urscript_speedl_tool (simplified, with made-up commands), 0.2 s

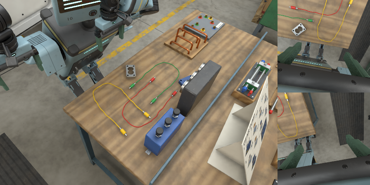R -346 509 442, 0 100 0, -68 0 -74, 110. L -85 558 698, 0 100 0, -68 0 -74, 110. Base. Camera 928, 5 79 61, 100 -6 0

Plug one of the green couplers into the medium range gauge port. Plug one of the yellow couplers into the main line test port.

right: speedl(in_tool([0.000, 0.000, 0.000, 0.00, 0.00, 0.00]), a=5)
right: rq_move(0)
left: speedl(in_tool([0.000, 0.000, 0.000, 0.00, 0.00, 0.00]), a=5)
left: rq_move(0)
set_base([0.033, -0.039, -0.06])
